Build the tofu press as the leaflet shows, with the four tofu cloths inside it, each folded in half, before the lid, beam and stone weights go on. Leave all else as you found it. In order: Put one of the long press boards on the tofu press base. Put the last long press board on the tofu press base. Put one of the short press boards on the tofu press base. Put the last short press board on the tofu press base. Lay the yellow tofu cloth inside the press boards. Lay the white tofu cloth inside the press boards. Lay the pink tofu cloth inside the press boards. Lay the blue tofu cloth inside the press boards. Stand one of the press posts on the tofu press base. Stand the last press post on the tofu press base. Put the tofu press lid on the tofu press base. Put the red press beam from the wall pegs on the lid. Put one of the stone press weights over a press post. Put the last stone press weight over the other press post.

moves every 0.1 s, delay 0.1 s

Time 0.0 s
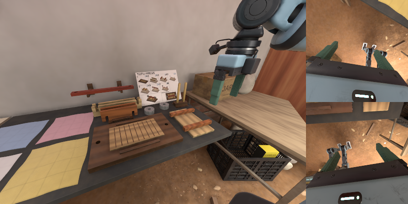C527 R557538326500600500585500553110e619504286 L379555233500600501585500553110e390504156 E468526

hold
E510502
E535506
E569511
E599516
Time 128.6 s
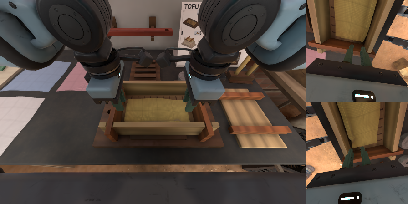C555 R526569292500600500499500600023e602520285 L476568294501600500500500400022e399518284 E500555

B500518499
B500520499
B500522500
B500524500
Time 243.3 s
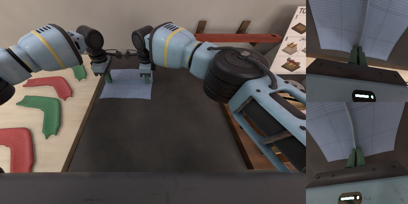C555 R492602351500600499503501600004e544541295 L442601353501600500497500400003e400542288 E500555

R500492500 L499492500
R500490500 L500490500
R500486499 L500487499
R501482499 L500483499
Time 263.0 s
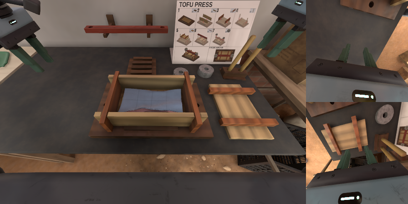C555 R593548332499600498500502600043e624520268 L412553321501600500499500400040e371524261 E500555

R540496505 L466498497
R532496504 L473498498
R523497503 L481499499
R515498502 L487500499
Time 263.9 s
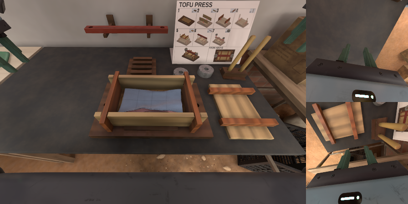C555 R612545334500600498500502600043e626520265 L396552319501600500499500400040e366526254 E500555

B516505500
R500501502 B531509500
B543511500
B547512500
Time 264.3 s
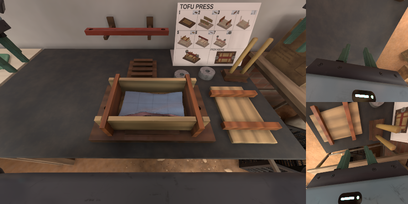C555 R612545334499600499500501600043e626521266 L396552319501600500499500400040e365526255 E500555

R500501501499500500500 L500500501 B542511500
B528508500
B512503500
hold
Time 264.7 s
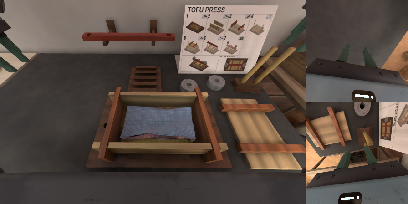C556 R612546334500600497500503600043e626520264 L396552319501600499499499400040e366526253 E500555

hold
hold
hold
hold
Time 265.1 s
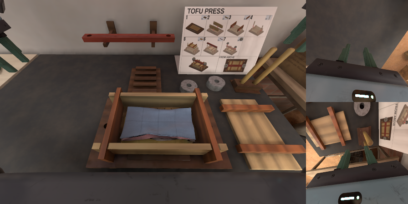C555 R612545334500600498500502600043e626520266 L396552319501600500499500400040e365526254 E500555

hold
hold
hold
R500501502500500502500
R500502504500500504500
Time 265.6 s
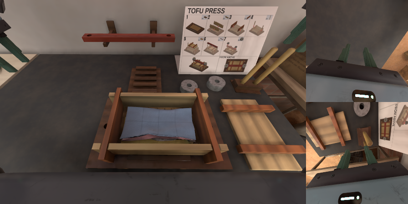C555 R612545334500600498500502600043e626520265 L396552319501600500499500400040e366526254 E500555

R499503506500500505500
R499503508500500506500
R499503509500500507500
R500503508501500508500
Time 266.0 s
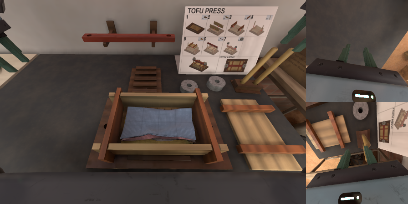C555 R612546337492600498500502600043e625521267 L396552319501600500499500400040e366526254 E500555

R499503508501500508500
R499504508500500507500
R499504508500500507500
R500503508500500507500
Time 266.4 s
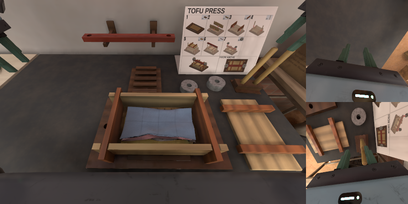C555 R612548340481598498500502600043e623522270 L396552319501600500499500400040e366526254 E500555

R500503508500500507500
R499504508500501507500
R499506507500501505500
R498509505500500503500
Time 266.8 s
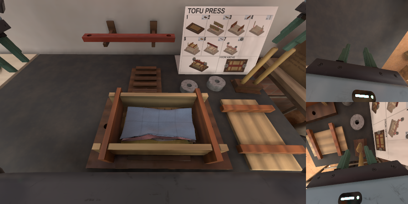C555 R612549344470595498500502600043e620523273 L396552319501600500499500400040e366526254 E500555

R498513502501500502500
R499515500
R499516500500500500500
R498517500
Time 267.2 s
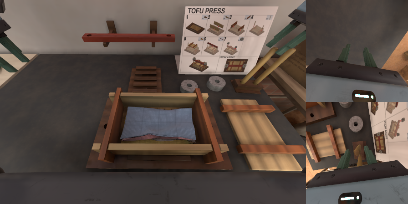C555 R611555345467594499500501600043e621526273 L396552319501600500499500400040e366526254 E500555

R498516500
R498516500
R498514501
R498511500e503502497
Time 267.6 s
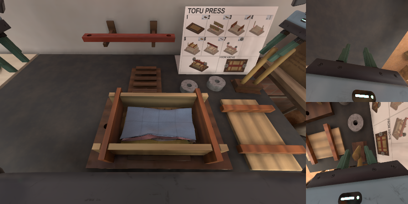C555 R610562345467594499500502600043e623530272 L396552319501600500499500400040e366526254 E500555

R499506500
hold
hold
hold
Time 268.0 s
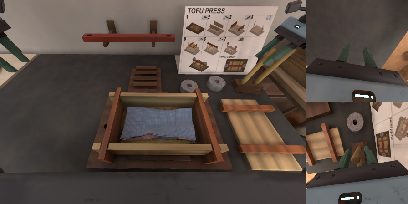C555 R609565345467594499500502600043e624531271 L396552319501600500499500400040e366526254 E500555

R500499500500500502497
R499498500500500504500
R499498500500500506489
R499498500500500507487
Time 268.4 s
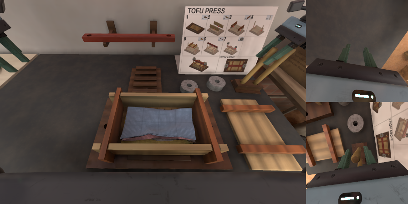C555 R609564345463593499500502600034e623531271 L396552319501600500499500400040e366526254 E500555

R499498500500500506500
R499499500500500504500
R499500500500500502500
R500500500500500501500
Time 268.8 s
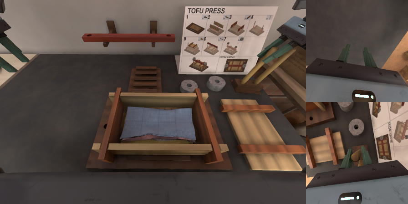C555 R609564345456590499500502600027e623532271 L396552319501600500499500400040e366526254 E500555

hold
hold
R499500500500500500473
hold
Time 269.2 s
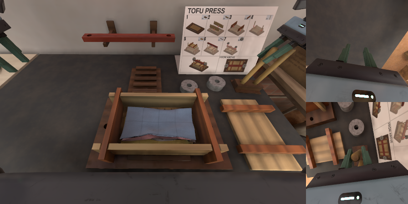C555 R609564345456590499500502600026e623532272 L396552319501600500499500400040e366526254 E500555

hold
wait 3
R500496500
R500491500
R500488500
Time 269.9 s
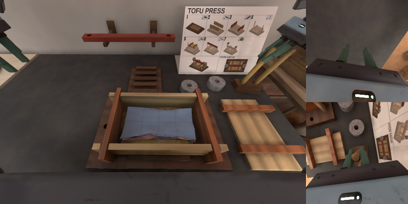C555 R609563345456590499500502600019e623532272 L396552319501600500499500400040e366526254 E500555

R500487500
R500487500
R500487501
R500488500
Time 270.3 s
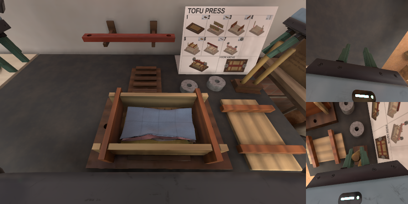C555 R609558345456590499500501600019e622529273 L396552319501600500499500400040e366526254 E500555

R500488500
R497489498
R493491496
R488493492
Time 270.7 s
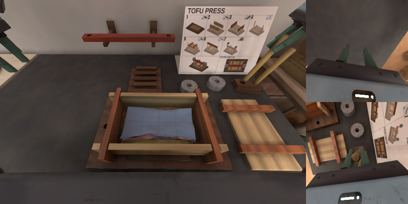C555 R608553345456590499500502600019e621527273 L396552319501600500499500400040e366526254 E500555

R483495489
R481496487e512502486
R481496487e510500489
R485496489e508500490
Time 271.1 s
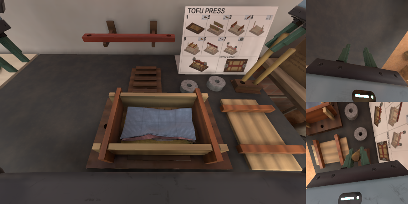C555 R602550341456590499500501600019e625528269 L396552319501600500499500400040e366526254 E500555

R490498493
R495498497
hold
hold
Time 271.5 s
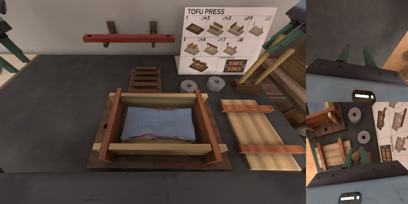C555 R597550338456590499500501600019e627528267 L396553319501600500499500400040e366526254 E500555

R495500499
R488500498
R479500496
R472500495
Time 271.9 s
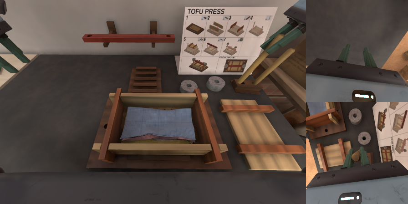C555 R594550337456590499500502600019e627528266 L396553319501600500499500400040e365526254 E500555

R464500494
R459500493
R456500493e496498504 Le500500499
R456500493
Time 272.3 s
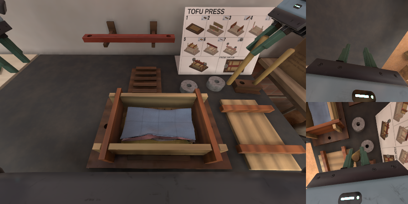C555 R579550334456590499500502600019e627530267 L396553319501600500499500400040e365526254 E500555

R456499494
R456499495500501501500
R456501497500502500500
R456501498500503500500e485495515
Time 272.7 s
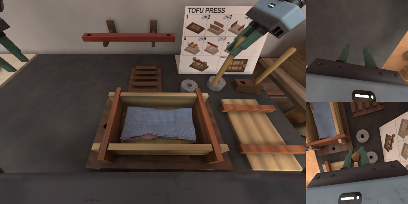C555 R560549331456590499501502600019e623528271 L396552319501600500499500400040e366525254 E500555

R455500499e483494514
R455499500500502501500e481494515
R455500500500503500500e479495516 Le500504501
R456500500501503500500e477494516
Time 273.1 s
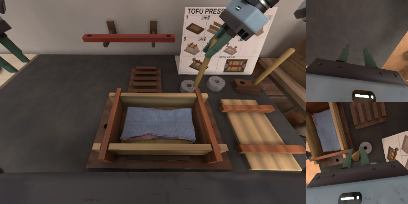C555 R541550331456590500504502600019e615526278 L396552319501600500499500400040e366526254 E500555

R456500499500503500500e475494516
R455499499500503500500e474495515
R455500500500503500500e471493515
R456501500500503500500
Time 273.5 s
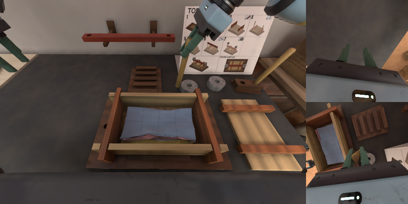C555 R521549330456590502509502600019e604523285 L396552319501600500499500400040e366526254 E500555

R455500499501503501500
R456501499
R455500499500502500500e466494510
R456500500500503500500e465491508
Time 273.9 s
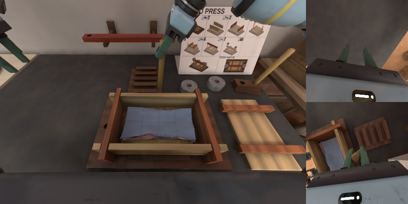C555 R502550330456590504512501599019e590522291 L396552319501600500499500400040e366526254 E500555

R457499499500503500500
R459500498500502500500
R462500497
R465500496501501501500
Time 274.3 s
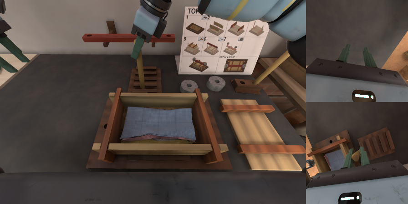C555 R483550329457590505516502599019e574519294 L396552319501600500499500400040e366526254 E500555

R467500495
R467500495e471495499
R467500495e469494498
R467500495e468495497
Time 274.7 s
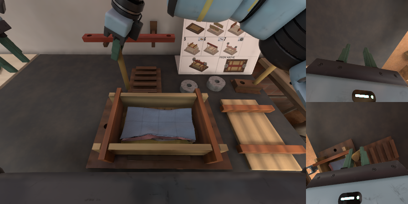C555 R468550327456590506517502599019e561518294 L396552319501600500499500400040e366526254 E500555

R468500494
R470500492500500500500
R476500489
R483501485
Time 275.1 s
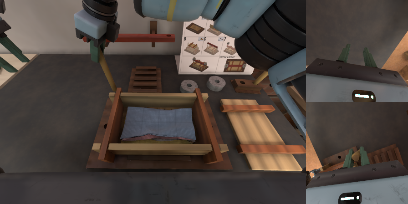C555 R454550324456590506517502599019e548516293 L396552319501600500499500400040e366526254 E500555

R490501481
R495501477
R499500475
R500500473e508492499
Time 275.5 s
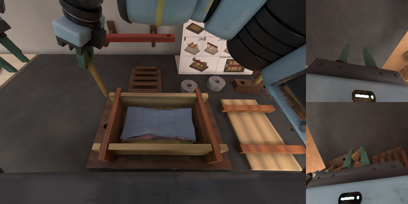C555 R448551316456590506517501599019e545516292 L396552319501600500499500400040e366526254 E500555

R501501473
R501501473
R500500473
R500501475
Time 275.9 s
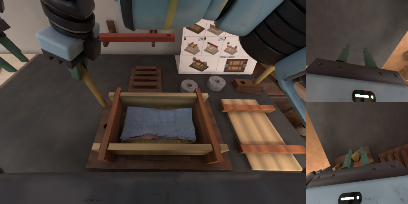C555 R449551304456590506517501599019e549513292 L396552319501600500499500400040e366526254 E500555

R501502478
R502502482
R504502486
R504503487e505495499
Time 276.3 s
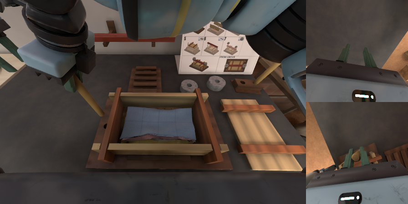C555 R449551295456590506517501599019e550511291 L396552319501600500499500400040e366526254 E500555

R504503488
R505503488
R505503489
R504502491
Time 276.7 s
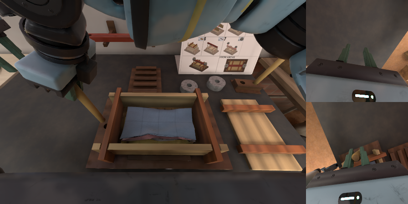C555 R451553289456590506517502599019e552510291 L396552319501600500499500400040e366526254 E500555

R502501495
hold
hold
R500504500
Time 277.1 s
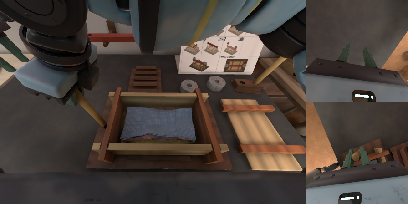C555 R452553287456590506517502599019e553510291 L396552319501600500499500400040e366526254 E500555

R501507500
R502509500
R501508500
R500507500
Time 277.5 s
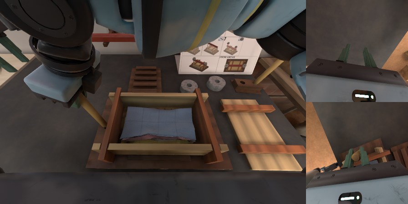C555 R453556287456590506517502599019e553511292 L396552319501600500499500400040e366526254 E500555

R500507500
R500507500
R500507500
R500507500
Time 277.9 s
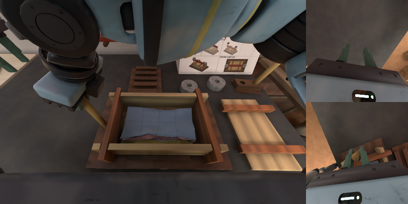C555 R453559287456590506517502599019e553513292 L396552319501600500499500400040e366526254 E500555

R500506500
R500503500
hold
hold
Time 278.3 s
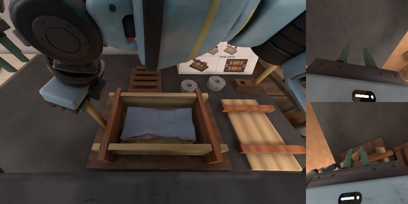C555 R453561287456590506517502599019e553514293 L396552319501600500499500400040e366526254 E500555

R500503500
R500505500
R500506500
R500505500e500500500
R500505500e500497499
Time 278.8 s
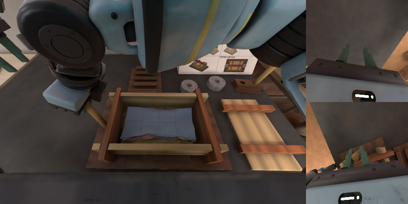C555 R453563287456590506517502599019e553515293 L396552319501600500499500400040e366526254 E500555

R500505500
R500506500
hold
hold
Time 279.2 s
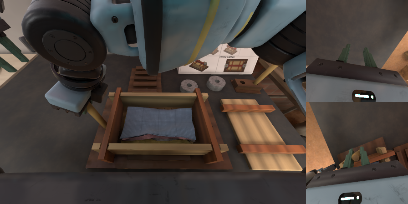C555 R453563287456590506517501599019e553514293 L396552319501600500499500400040e366526254 E500555

R500504500
R500501500
R500499500
R500497500
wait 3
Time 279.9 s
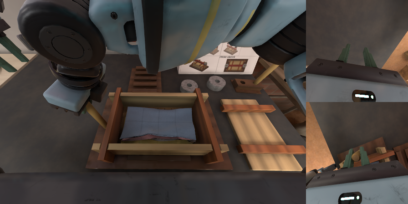C555 R453563287456590506517502599019e554513293 L396552319501600500499500400040e366526254 E500555

R500502500
R500504500
R500506500
R500507500
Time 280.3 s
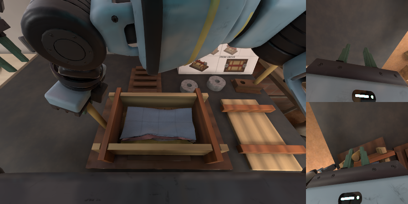C555 R453563287456590506517502599019e553514293 L396552319501600500499500400040e366526254 E500555

R500509500
R500511501
R500512501
hold
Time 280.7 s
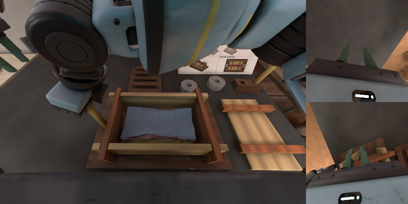C555 R453564287455589506517501599020e554514293 L396552319501600500499500400040e365526254 E500555

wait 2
R500505500
R500502500500500499525
hold
R500500500
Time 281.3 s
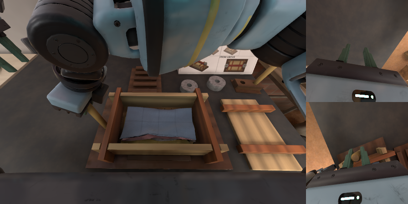C555 R453564287456589506517501599029e554515293 L396552319501600500499500400040e366526254 E500555

hold
hold
hold
R503495500
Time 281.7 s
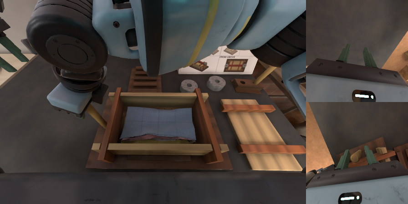C555 R453564287456590506517501599044e554515293 L396552319501600500499500400040e366526254 E500555

R505489499
R507484499
R509481499
R509480499
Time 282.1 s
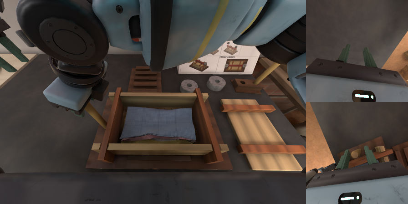C555 R455560287456590506517501599044e555513293 L396552319501600500499500400040e366526254 E500555

R510480499
R511482500499500499500
R514485502e511491497
R521489505500499498500
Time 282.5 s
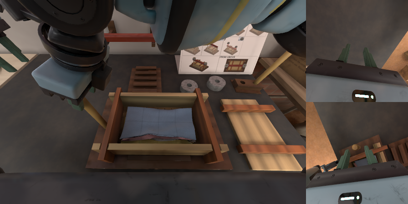C555 R459552286456590506517502599044e559509292 L396552319501600500499500400040e366526254 E500555

R529493507500498497500
R538496511499498496500
R545497514499498495500e535503498
R549497515499497494500e538501495
